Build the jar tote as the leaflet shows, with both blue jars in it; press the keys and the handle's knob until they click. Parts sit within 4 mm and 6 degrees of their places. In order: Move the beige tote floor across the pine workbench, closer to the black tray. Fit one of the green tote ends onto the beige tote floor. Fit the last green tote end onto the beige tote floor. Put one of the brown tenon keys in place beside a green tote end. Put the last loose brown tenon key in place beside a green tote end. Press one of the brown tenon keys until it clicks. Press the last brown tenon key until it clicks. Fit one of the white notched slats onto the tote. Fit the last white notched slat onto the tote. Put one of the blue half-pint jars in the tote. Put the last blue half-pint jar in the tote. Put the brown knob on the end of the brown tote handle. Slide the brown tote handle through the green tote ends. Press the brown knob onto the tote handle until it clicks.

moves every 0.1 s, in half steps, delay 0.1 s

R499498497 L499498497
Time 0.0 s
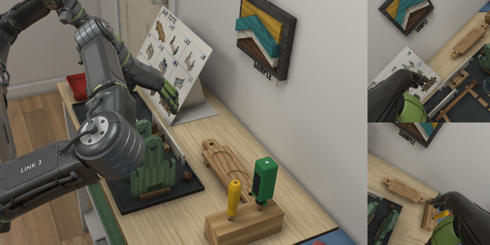C535 R484647472500600500597500523096t515488623i521606624m504606625r487607622l472604602e474612390 L445657550499600499403499477096t515512623i521394624m504394625r487393622l472396602e364648574

B501504502
B504515508
B507528514
B510539520
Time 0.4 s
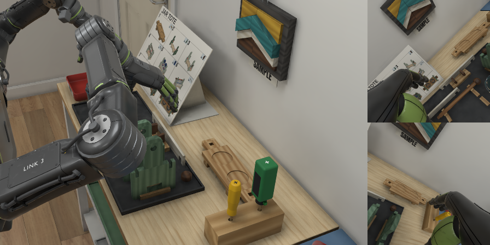C535 R484647475500600501597500524096t515488623i521606624m504606625r487607622l472604602e475612394 L443656553499600500403499475096t515512623i521394624m504394625r487393622l472396602e363648577

B511544522
B510544522
B509538519
B506526513
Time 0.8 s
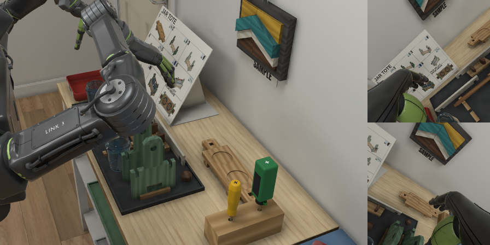C535 R481647504500600500595500530096t515488623i521606624m504606625r487607622l472604602e477612418 L436658579499600499405499469096t515512623i521394624m504394625r487393622l472396602e354648593

B503511506
hold
hold
hold
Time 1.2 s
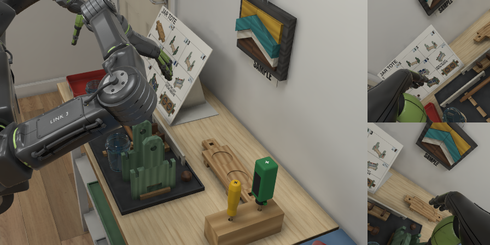C535 R480647508500600500595500532096t515488623i521606624m504606625r487607622l472604602e478613426 L433657583499600500405499467096t515512623i521394624m504394625r487393622l472396602e350646600

hold
hold
R497498501 L497498501
hold
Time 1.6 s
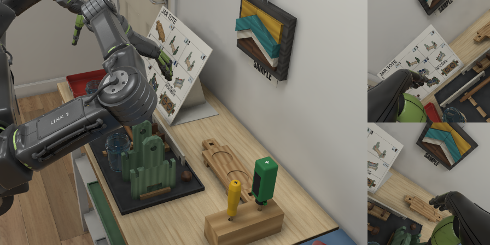C535 R480647510500600500595500532096t515488623i521606624m504606625r487607622l472604602e478612427 L433657584499600499405499467096t515512623i521394624m504394625r487393622l472396602e351648599

hold
hold
R514512496502498501500
R531530496504498501500
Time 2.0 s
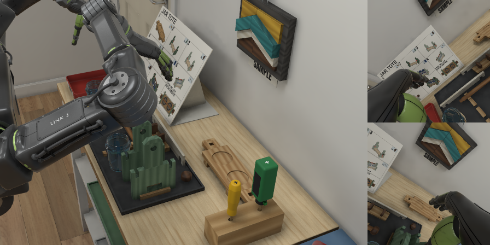C535 R480647509500600501595500532096t515488623i521606624m504606625r487607622l472604602e478612427 L434657583499600499405499467096t515512623i521394624m504394625r487393622l472396602e351648600

R551550492506498502500
R565564488506498502500
R572570486506498502500
R572570486506498502500
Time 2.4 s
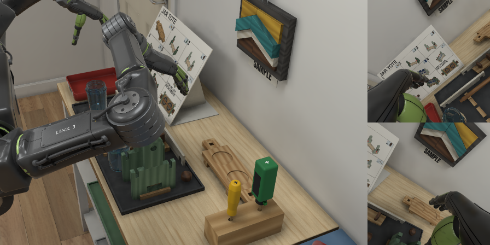C535 R492659507498600504594500534096t515488623i521606624m504606625r487607622l472604602e482621422 L434657583499600499405499467096t515512623i521394624m504394625r487393622l472396602e351648600

R571572490506498502500
R570572492506498502500
R570572492506498500500
R572572492506498500500
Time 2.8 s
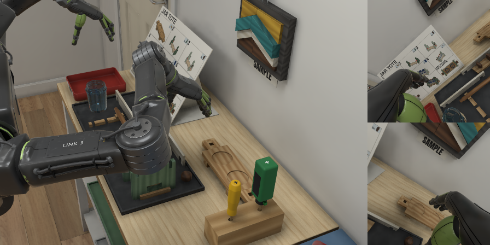C535 R508675506496600507593501536096t515488623i521606624m504606625r487607622l472604602e486632416 L434657583499600499405499467096t515512623i521394624m504394625r487393622l472396602e351648600

R572574492506498500500
R571572490506498500500
R571572490506498502500
R572572492506500502500
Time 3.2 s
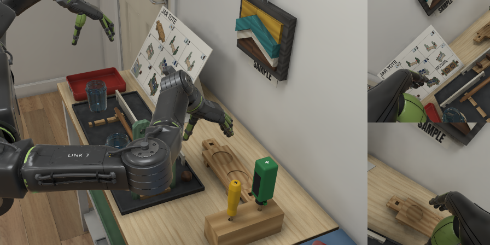C535 R524691505495599511593500538096t515488623i521606624m504606625r487607622l472604602e487643414 L434657583499600499405499467096t515512623i521394624m504394625r487393622l472396602e351648600

R570570492506500500500
R562564491506498500500
R547554492506498500500
R531542496
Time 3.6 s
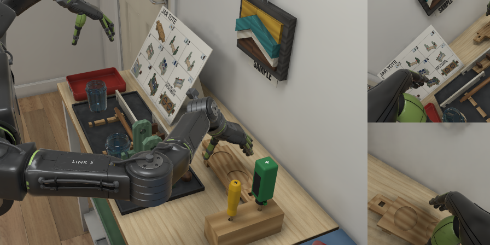C535 R538706503494599515592500539096t515488623i521606624m504606625r487607622l472604602e487652415 L434657583499600499405499467096t515512623i521394624m504394625r487393622l472396602e351648600

R514532496504500499500
R503528499
R499516497500500500500
hold
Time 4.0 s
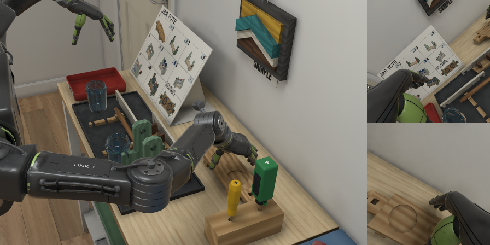C535 R541714503494598517592499539096t515488623i521606624m504606625r487607622l472604602e487657416 L434657583499600499405499467096t515512623i521394624m504394625r487393622l472396602e351648600

hold
R499498497
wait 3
R499496496
hold
R499496497
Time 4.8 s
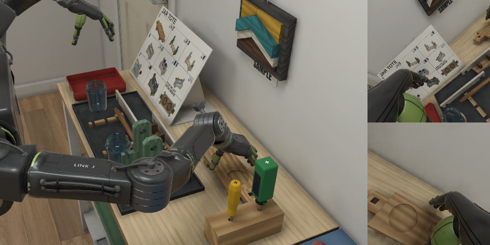C535 R541714503494598516592500539096t515488623i521606624m504606625r487607622l472604602e487658416 L434657583499600499405499467096t515512623i521394624m504394625r487393622l472396602e351648600

hold
hold
R499510497
R498522499501500498500
R498528499
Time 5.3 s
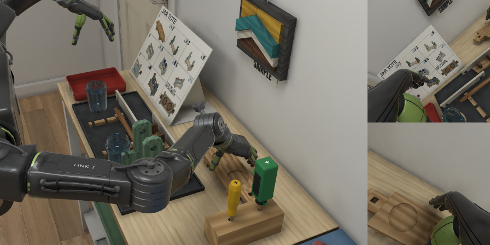C535 R541715503494599516592500539096t515488623i521606624m504606625r487607622l472604602e487658416 L434657583499600499405499467096t515512623i521394624m504394625r487393622l472396602e351648600

R499526497
R499524497
R499518497
R499510497
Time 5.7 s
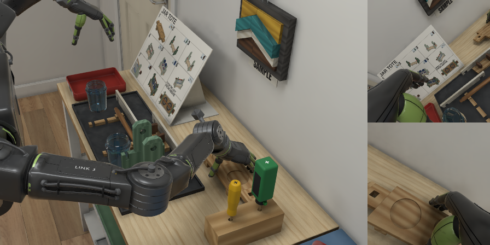C535 R541721503494599516592499539096t515488623i521606624m504606625r487607622l472604602e487661417 L434657583499600499405499467096t515512623i521394624m504394625r487393622l472396602e351648600

hold
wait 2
Rt500504501i500495501m500495500r500495500l500497502
hold
Rt500504501i500493501m500495500r500495500l500497502
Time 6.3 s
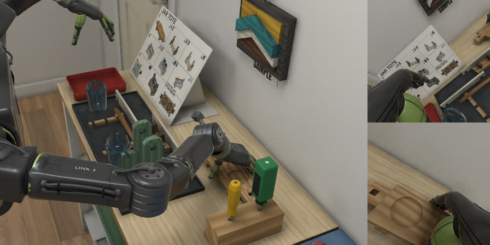C535 R541722503494599516592499539096t515489623i521604625m504605625r488605622l472604603e487662417 L434657583499600499405499467096t515512623i521394624m504394625r487393622l472396602e351648600

Rt500506500i500500501m500495500r500495500l500496502
Rt500506500m500495500r500495500
Rt500505500m500495500r500495500l500497501
Rt499500500m500495500r500495500l500502499
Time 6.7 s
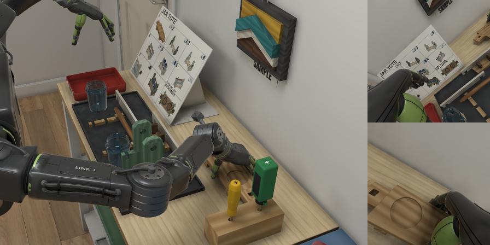C535 R541722503494599516592499539089t515496624i521602625m504598625r488598622l472599605e487662417 L434657583499600499405499467096t515512623i521394624m504394625r487393622l472396602e351648600

Rt500509501i500495501m500499500r500499500l500504498
Rt500518502i500492502m500498500r500499500l501497502
Rt500525501i500489502m500496500r500498500l500502499
Rt500523501m500494500l500501499
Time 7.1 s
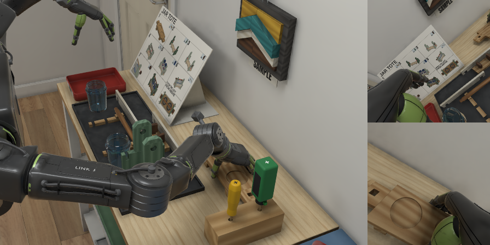C535 R541722503494599516592499539086t515497624i521600626m504597625r487597621l472600605e487662417 L434657583499600499405499467096t515512623i521394624m504394625r487393622l472396602e351648600

Rr500496501l500501500
Rm500493500l500502499
Rl500503499
Rl500501499
R499490497
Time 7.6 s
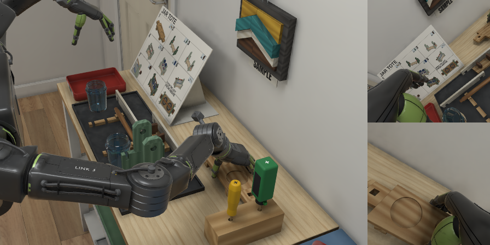C535 R541722503494599516592499539084t515498625i521598626m504597625r487597622l472603603e487662417 L434657583499600499405499467096t515512623i521394624m504394625r487393622l472396602e351648600

R497474495r501497500l500498501
R492466506502498501500l500498501
R480468527502494501500
R468476551502490501500
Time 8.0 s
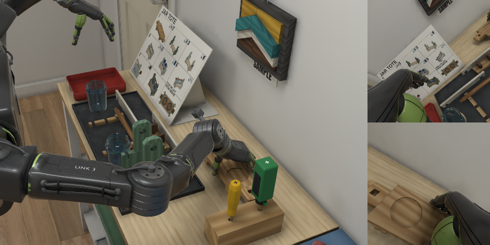C535 R541718503494598516592499540084t516498625i521598626m504596625r488596622l473598605e487660417 L434657583499600499405499467096t515512623i521394624m504394625r487393622l472396602e351648600

R461484567500488500500
R458496568500490500500
R462504557
R474512535499500497500
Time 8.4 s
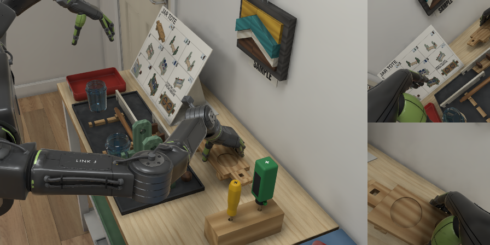C535 R533716517492598516589499546084t516498625i521598626m504596625r488596622l473598606e487659425 L434657583499600499405499467096t515512623i521394624m504394625r487393622l472396602e351648600

R487516515
R497518503500500500500
R501518498
R499512497
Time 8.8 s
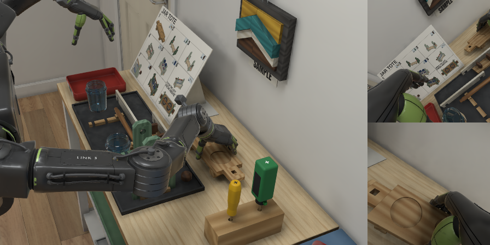C535 R530720522493599515589499547084t516498625i521598626m504596625r488596622l473598606e486661430 L434657583499600499405499467096t515512623i521394624m504394625r487393622l472396602e351648600

R497504497
hold
hold
Rt498522500m501494500r500496500l499500500
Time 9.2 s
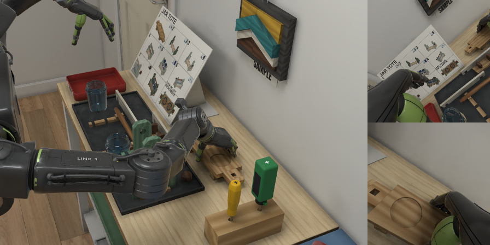C535 R530722522493599515588499547084t516498625i521598626m504596625r488596622l473598606e486662430 L434657583499600499405499467096t515512623i521394624m504394625r487393622l472396602e351648600

R499498497t499511501i500496501m501497500r500498500
Rt501500500i500499500m499500500r500501500l501500500
Rt500498500i500502500m500502500r500503500l500502499
Rt500497500i500503500m500505500r500504500l500504498
Rt500492499i500504499m500510500r500509500l499507496
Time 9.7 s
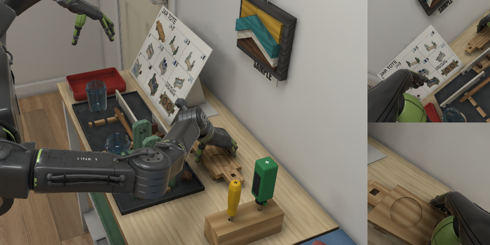C535 R530722522493599515588499547088t516496624i521600626m503597625r488597622l473598606e486662430 L434657583499600499405499467096t515512623i521394624m504394625r487393622l472396602e351648600

R499498497t499492498i500504499m500508500r500508500
Rt499495499m500504500l499503498
Ri500503499
Ri500501500
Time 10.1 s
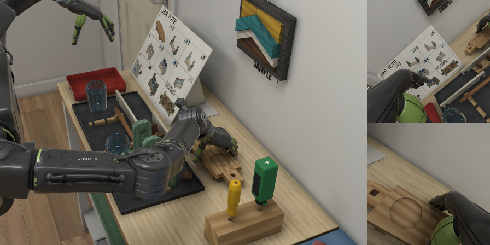C535 R530722522493599515588499547096t515488623i521605624m504606625r488607622l473602603e486662430 L434657583499600499405499467096t515512623i521394624m504394625r487393622l472396602e351648600

Rt500501500
hold
hold
hold
hold
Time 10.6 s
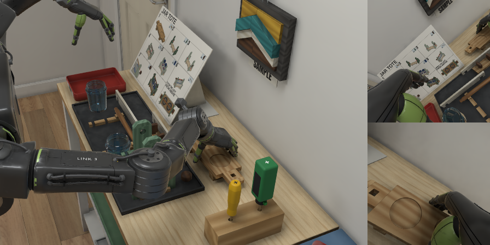C535 R530722522493599515588499547096t515488623i521606624m504606625r488607622l473601604e486662430 L434657583499600499405499467096t515512623i521394624m504394625r487393622l472396602e351648600

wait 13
R497476497
R497456495
R498448493504500499500
R499452489508502501500
